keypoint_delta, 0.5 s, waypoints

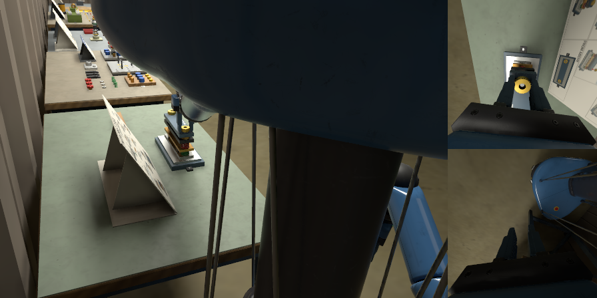R 394 611 702, 0 99 12, -59 9 -81, 26. L -115 538 1251, 0 100 0, -96 0 -29, 32. Base. Camera 691, 2 44 90, 100 -5 0

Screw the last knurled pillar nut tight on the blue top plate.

R500500501500500499500500499 L500500502520499545478499453
